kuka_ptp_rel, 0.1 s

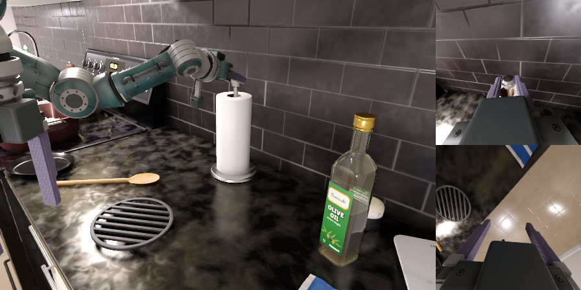R joints 85 5 -79 94 -94 101 -92, 295 23 231, 0 0 -100, 0 -100 0, 80. L joints 45 25 11 62 -40 -61 49, 471 589 284, 36 87 -34, 92 -38 0, 30. Torso joints 729. Camera 555 -212 436, -15 91 -39, 99 16 0

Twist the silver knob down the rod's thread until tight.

L: PTP_REL {A1 -5.53, A2 3.72, A3 2.39, A4 4.73, A5 12.93, A6 3.14, A7 -8.62}
L: GRIP(22.3)
